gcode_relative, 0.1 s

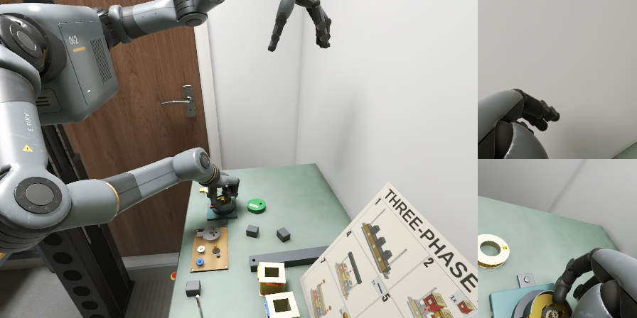R 427 -77 38, -1 2 -100, 74 67 1, 10, tips 16 27 108, 25 63 109, 6 45 63, -13 42 57. L 631 -109 485, 0 -1 -100, -100 0 0, 96, tips 17 13 122, 29 -106 123, 6 -107 125, -18 -107 121. Camera 450 -728 550, 4 87 -49, 100 -8 -6

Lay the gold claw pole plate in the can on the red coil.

T1 G91 G1 X0.0 Y0.0 Z0.0 A0.0 B0.0 C0.0 S0.0
T1 M100 (thumb) -0.8 -2.9 1.5
T1 M100 (index) 0.5 3.0 1.6
